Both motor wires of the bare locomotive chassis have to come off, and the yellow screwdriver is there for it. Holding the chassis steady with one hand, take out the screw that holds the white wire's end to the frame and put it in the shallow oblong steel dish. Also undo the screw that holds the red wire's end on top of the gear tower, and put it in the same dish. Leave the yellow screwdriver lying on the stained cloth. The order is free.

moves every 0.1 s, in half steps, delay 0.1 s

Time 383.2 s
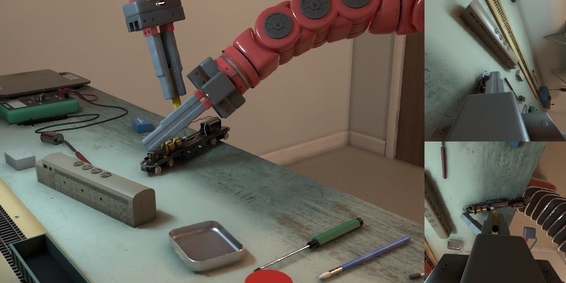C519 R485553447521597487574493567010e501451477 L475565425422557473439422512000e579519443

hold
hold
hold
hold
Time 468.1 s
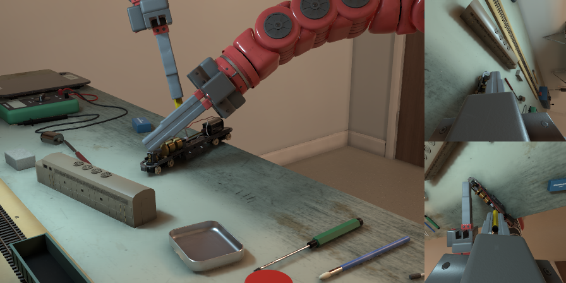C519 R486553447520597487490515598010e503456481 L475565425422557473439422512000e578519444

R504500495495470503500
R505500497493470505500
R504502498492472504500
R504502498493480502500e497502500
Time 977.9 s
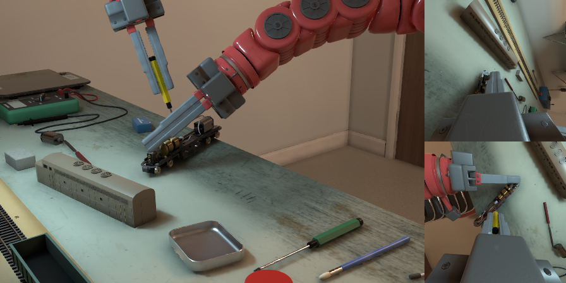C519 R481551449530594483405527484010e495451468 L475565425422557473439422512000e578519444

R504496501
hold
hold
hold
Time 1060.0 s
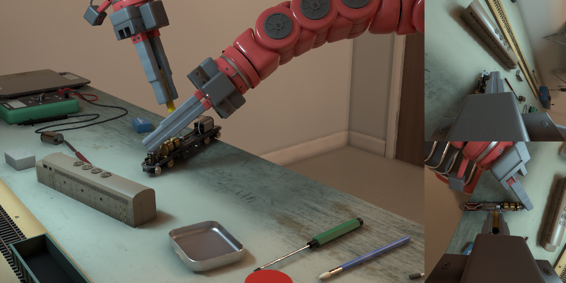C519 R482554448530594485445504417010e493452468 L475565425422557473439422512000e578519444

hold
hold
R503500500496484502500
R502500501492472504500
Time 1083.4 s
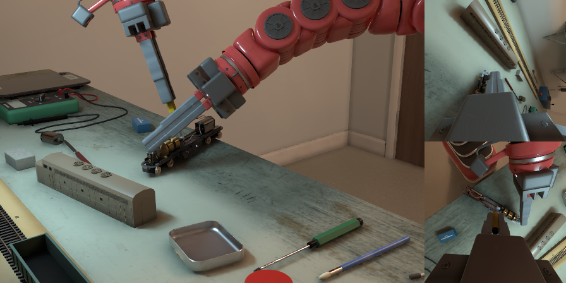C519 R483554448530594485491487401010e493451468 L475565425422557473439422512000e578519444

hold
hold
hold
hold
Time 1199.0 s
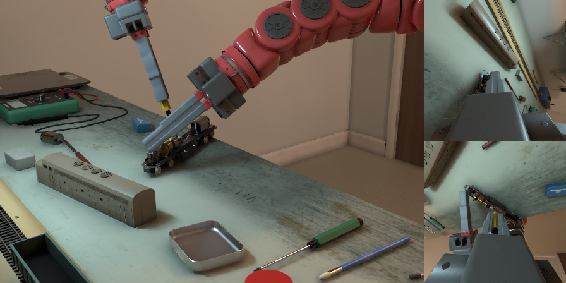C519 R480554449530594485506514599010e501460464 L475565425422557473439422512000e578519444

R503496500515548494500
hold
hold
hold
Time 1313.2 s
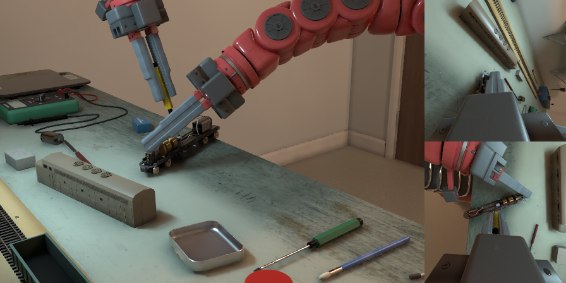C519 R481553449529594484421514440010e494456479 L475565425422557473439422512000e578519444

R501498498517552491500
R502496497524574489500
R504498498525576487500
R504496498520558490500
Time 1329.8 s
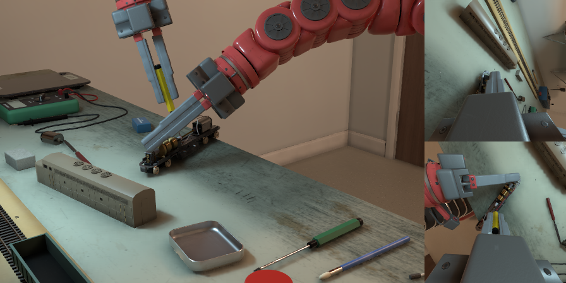C519 R482554448526595486403526495010e496454477 L475565425422557473439422512000e578519444

hold
hold
hold
hold
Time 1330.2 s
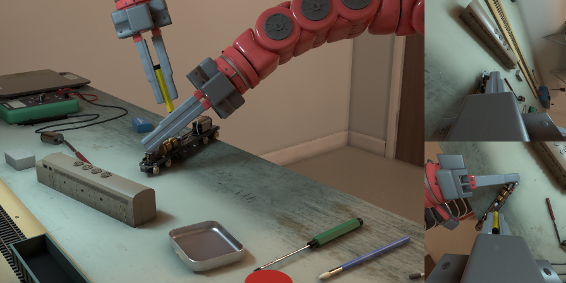C519 R482554448526595486404526495010e496455477 L475565425422557473439422512000e578519444

hold
R504498501
hold
hold
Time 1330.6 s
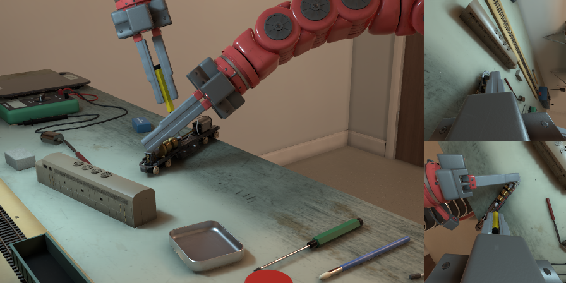C519 R482554448526595486404526495010e496455477 L475565425422557473439422512000e578519444

hold
hold
hold
hold
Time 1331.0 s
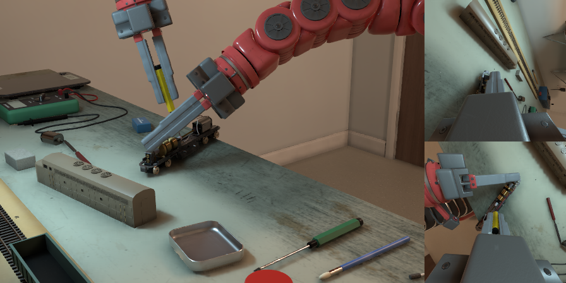C519 R482554448526595486404526495010e496455478 L475565425422557473439422512000e578519444

hold
hold
R504498498
hold
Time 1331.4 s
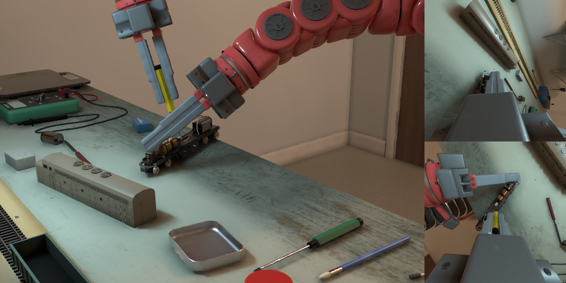C519 R482554448526595486404526495010e496455477 L475565425422557473439422512000e578519444

R504500498
hold
hold
hold
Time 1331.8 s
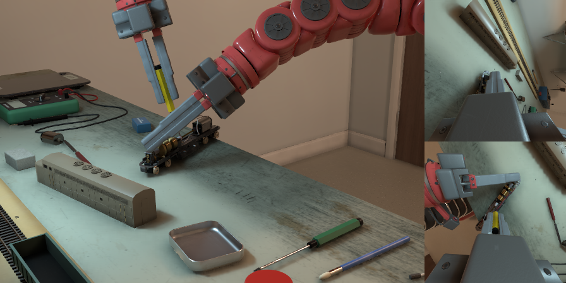C519 R482554448526595486403526495010e496455477 L475565425422557473439422512000e578519444

hold
hold
R504500498496486502500
R502500497493476502500
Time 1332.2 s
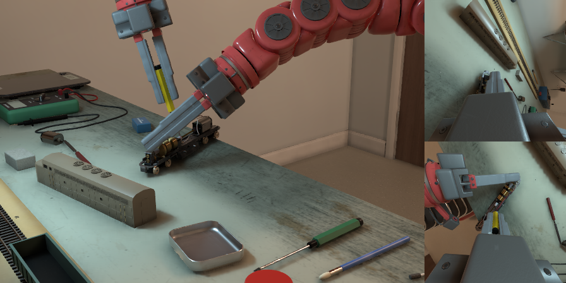C519 R482554448526595486403526495010e496455477 L475565425422557473439422512000e578519444

R502500497493476502500
R503500500
hold
hold
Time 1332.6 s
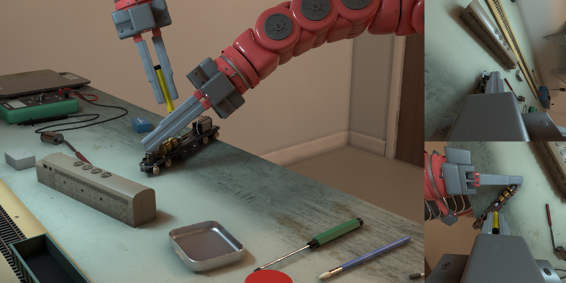C519 R482554448527595486404524483010e496456478 L475565425422557473439422512000e578519444

hold
hold
R503500500496486502500
R503500500492476504500
R503500500492476504500
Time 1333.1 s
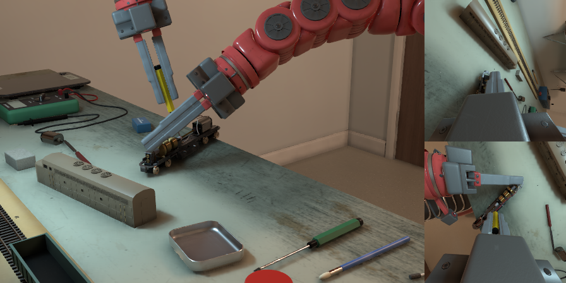C519 R482554448527595486405524481010e496456479 L475565425422557473439422512000e578519444

hold
R504500498499494502500
hold
hold
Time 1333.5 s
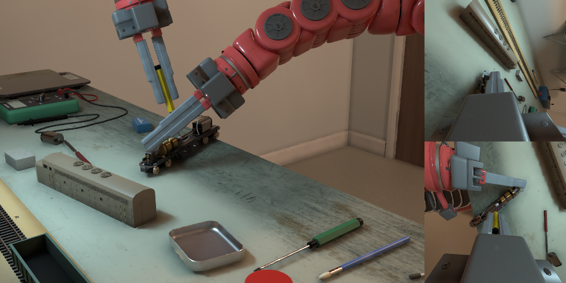C519 R482554448527595485407522471010e496457480 L475565425422557473439422512000e578519444

R503500500496488502500
R501500498493476502500
R501500498493476502500
hold
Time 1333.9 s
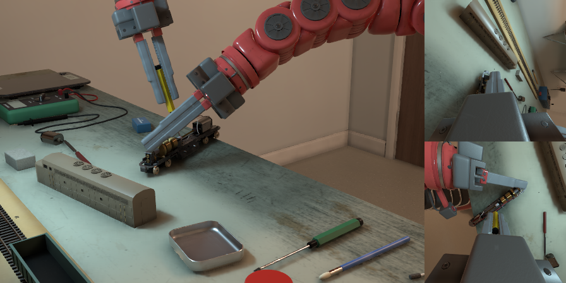C519 R482554448527595486408521466010e497458480 L475565425422557473439422512000e578519444

hold
hold
hold
R503500500496486502500
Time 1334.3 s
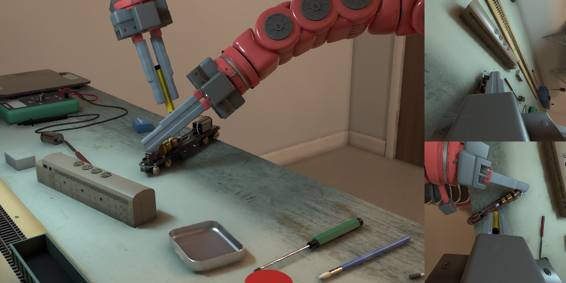C519 R482554448527595486411520460010e497459481 L475565425422557473439422512000e578519444

R504500498493476505500
R504500498493476505500
hold
hold
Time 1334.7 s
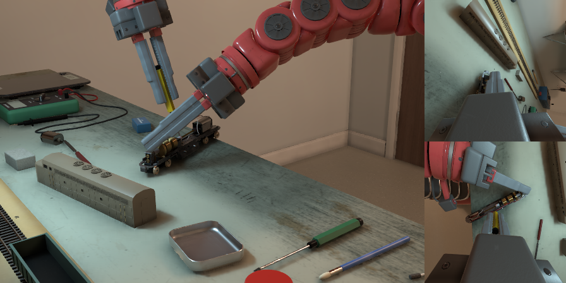C519 R482554448527595486414517451010e497460481 L475565425422557473439422512000e578519444

hold
hold
R503500500496488502500
R503500500492476504500
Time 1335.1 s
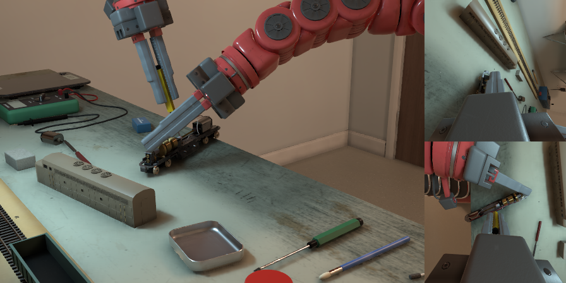C519 R482554448527595486416516449010e497460481 L475565425422557473439422512000e578519444

R503500500492478504500
R503500500496486502500
hold
hold
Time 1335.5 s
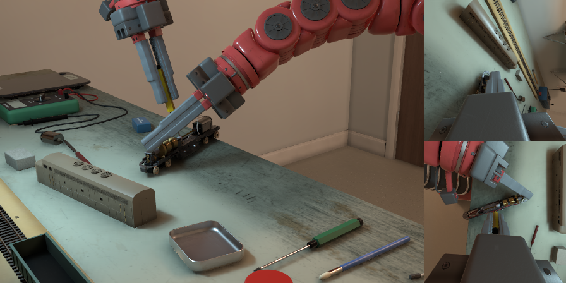C519 R482554448527595485421513440010e498461482 L475565425422557473439422512000e578519444

hold
R503500500496486502500
R503500500492476504500
R502500497495476503500
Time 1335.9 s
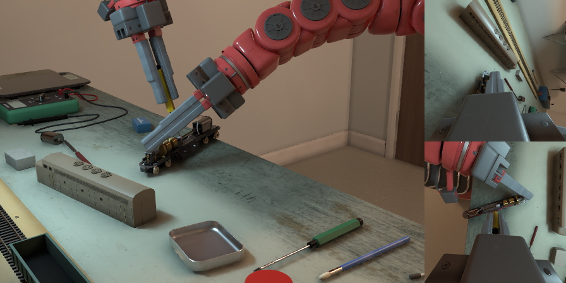C519 R482554448527595486424512437010e498461482 L475565425422557473439422512000e578519444

hold
R504500498499494502500
hold
hold
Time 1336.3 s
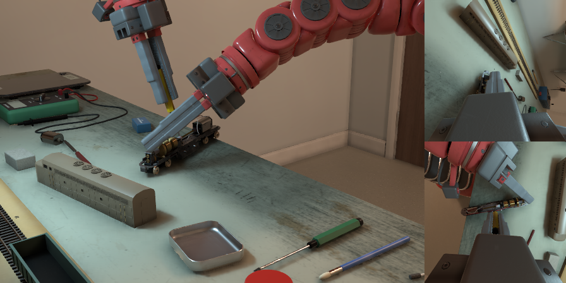C519 R482554448527595486429510430010e498462482 L475565425422557473439422512000e578519444

hold
R503500500496486502500
R504500498495476503500
R504500498495476503500
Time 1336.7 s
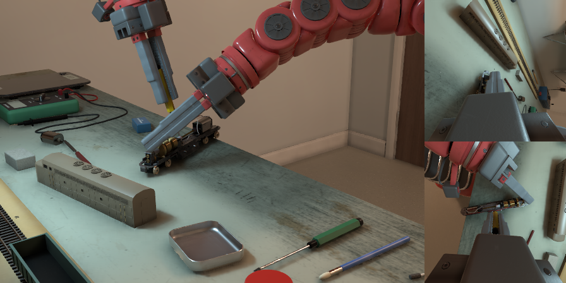C519 R482554448527595486432509428010e498463483 L475565425422557473439422512000e578519444

hold
R503500500497494500500
hold
hold
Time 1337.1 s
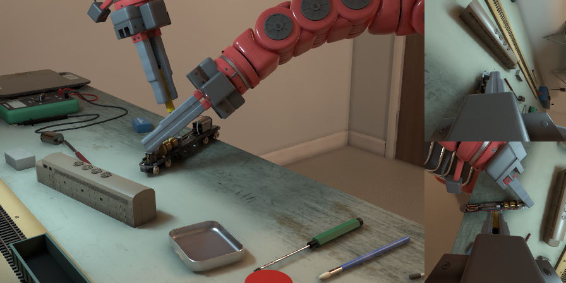C519 R482554448527595486438506422010e498463483 L475565425422557473439422512000e578519444

hold
hold
hold
R503500500496488502500
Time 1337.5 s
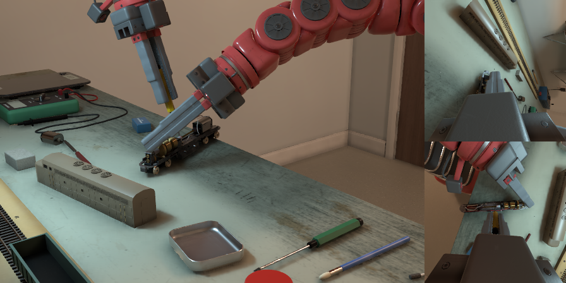C519 R482554448528595486438506422010e498464483 L475565425422557473439422512000e578519444

R504500498493476505500
R504500498493476505500
hold
hold
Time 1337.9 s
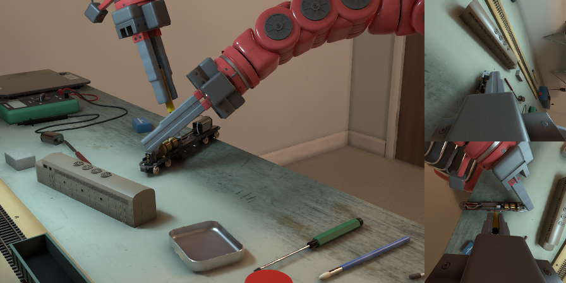C519 R482554448527595486446503416010e499464483 L475565425422557473439422512000e578519444

hold
hold
R501500498497486500500
R501500498493476502500
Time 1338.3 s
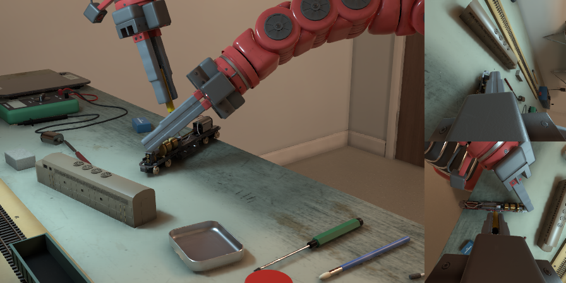C519 R482554448527595486448502415010e499464484 L475565425422557473439422512000e578519444

R503500500493478502500
R503500500
R503500500499494502500
hold
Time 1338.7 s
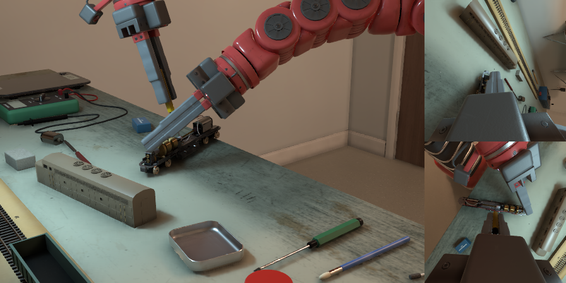C519 R482554448528595486457499410010e499466484 L475565425422557473439422512000e578519444

hold
hold
hold
R504500501496488502500
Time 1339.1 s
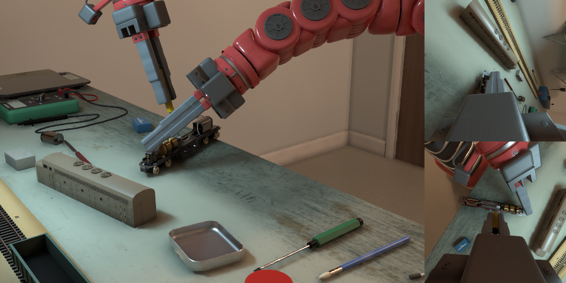C519 R482554448528595486458499409010e499466483 L475565425422557473439422512000e578519444

R506498499493476505500
R504500498495476503500
hold
R503500500
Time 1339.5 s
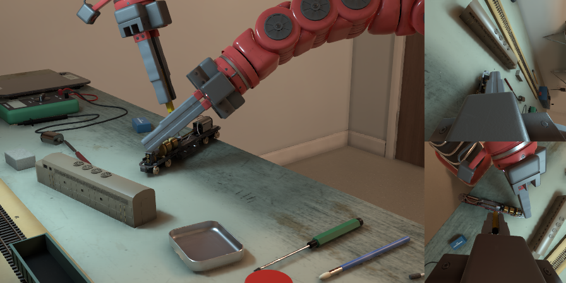C519 R482554448527595486467496406010e499466483 L475565425422557473439422512000e578519444

hold
hold
R504500501496488502500
R504500501492476504500
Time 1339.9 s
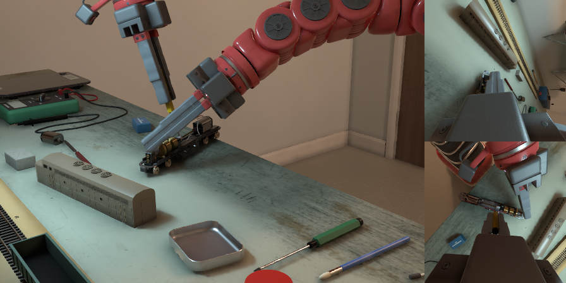C519 R482554448528595486469495405010e499466483 L475565425422557473439422512000e578519444

hold
R503500500496486502500
hold
hold
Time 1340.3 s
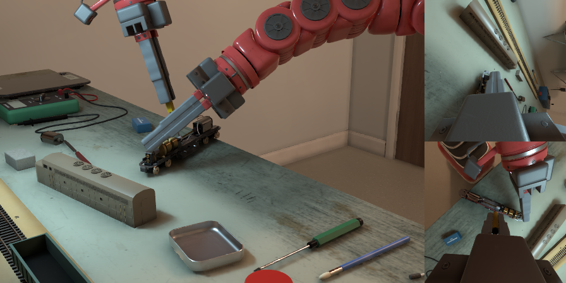C519 R482554448527595486479491403010e500467484 L475565425422557473439422512000e578519444

hold
R503500500499486502500
R503500500495476503500
R503500500495476503500
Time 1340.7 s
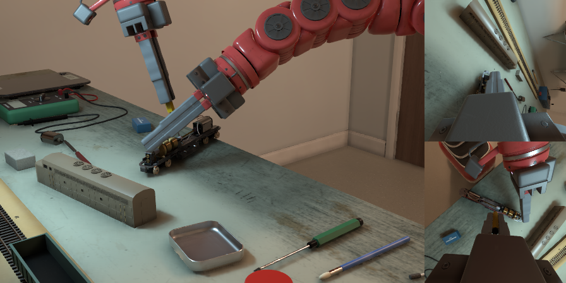C519 R482554448528595486483491402010e500467484 L475565425422557473439422512000e578519444

hold
hold
hold
hold
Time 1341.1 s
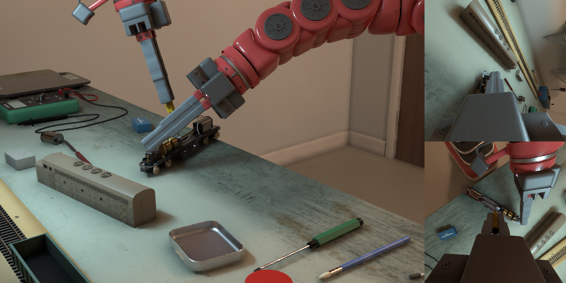C519 R482554448527595486491488401010e500467484 L475565425422557473439422512000e578519444

hold
R503498500
R501496498
R500494500
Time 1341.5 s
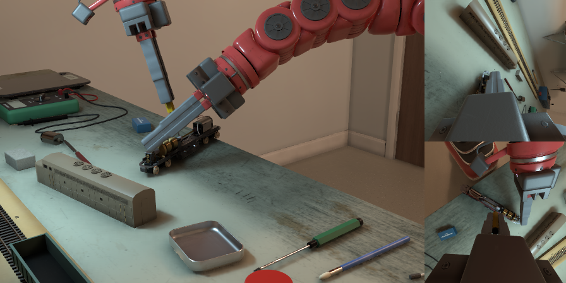C519 R482554447527595486492488401010e500467484 L475565425422557473439422512000e578519444

R496490502
hold
hold
hold
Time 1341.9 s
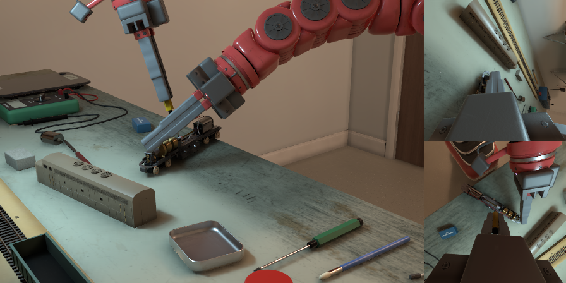C519 R482554448528595487492488401010e500467483 L475565425422557473439422512000e578519444

hold
R503498500512544494500
R501498498525586487500
R501496498536620483500
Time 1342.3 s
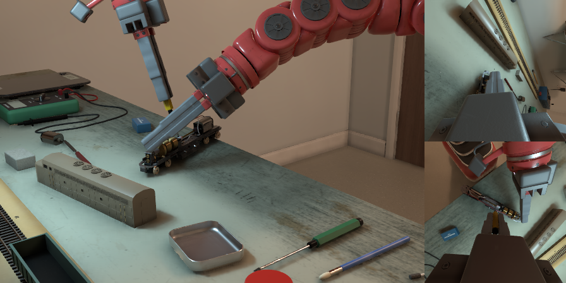C519 R482554448528595486481492402010e499467483 L475565425422557473439422512000e578519444

R501496498538632481500e486470489
R501498498540636481500
R503498502540638481500
R500496500540638481500
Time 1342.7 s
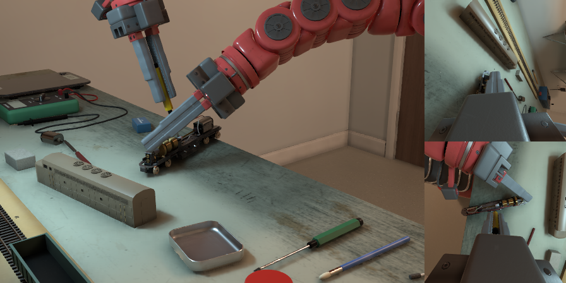C519 R481554448528595486421515441010e497463482 L475565425422557473439422512000e578519444

R503496500540638481500
R503496500540640481500
R504494498542638482500
R502496497542638482500
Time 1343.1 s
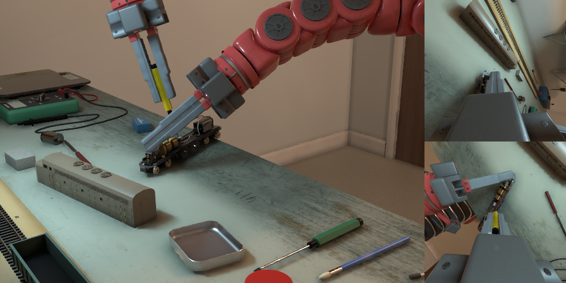C519 R481554448528595486406530518010e495456477 L475565425422557473439422512000e578520444

R504496498542638479500e490484474
R501496498542638479500e495500493
R503498500540638481500e500506500
R502498501540638481500
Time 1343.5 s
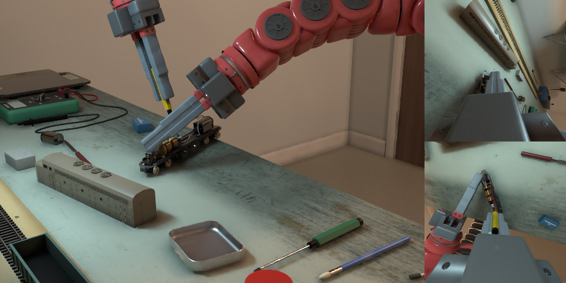C519 R481553448528595487452526584010e493451473 L475565425422557473439422512000e578519444

R503498500540638481500e498502499 L504502501
R503498500540638481500e500508503
R503498500538630481500 L504502498
R503498502525596487500e499506507
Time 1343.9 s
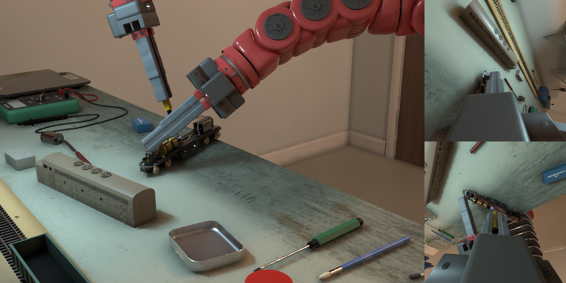C519 R481554448528595487527505596010e493451472 L475565425422557473439422512000e578519444

L506502499
R503496500
R502496497501506498500
L503502500
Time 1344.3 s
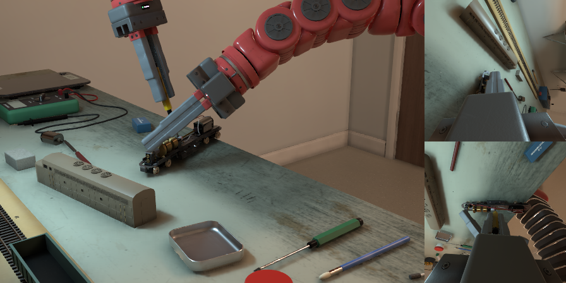C519 R481554448527595486556496583010e493451473 L475565425422557473439422512000e579520444

hold
hold
R503498500502500501500
R504498501
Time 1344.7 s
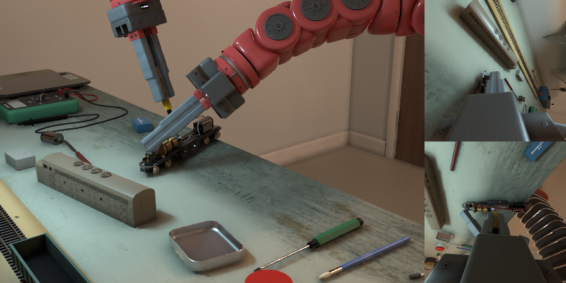C519 R481553448528595486557496582010e493452473 L475565425422557473439422512000e578519444

R506498499503500502500e506504499
Re508504506
R504496501500500503500
R506496502500500503500e507506508
